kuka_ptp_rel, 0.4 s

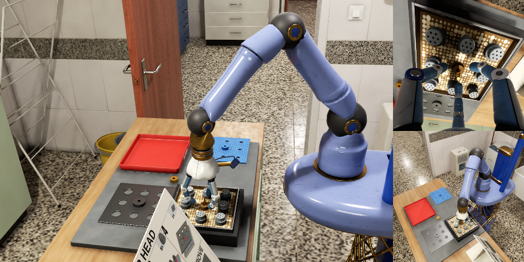R joints -11 30 19 107 -13 46 -36, 462 199 91, 1 0 -100, 28 96 0, 49, tips 0 -32 147, 28 16 147, -28 17 147. Torso joints 566. Base. Camera 287 1148 841, 17 -86 -48, -98 -17 -5

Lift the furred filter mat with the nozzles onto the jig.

PTP_REL {A1 0.01, A2 0.31, A3 -0.08, A4 -0.07, A5 -0.11, A6 -0.21, A7 -0.01}
GRIP(39.1)
SET_thumb({thumb_x 0.0, thumb_y 4.7, thumb_z 0.0})
SET_index({index_x -4.7, index_y -3.2, index_z 0.1})
SET_middle({middle_x 5.0, middle_y -3.1, middle_z 0.1})
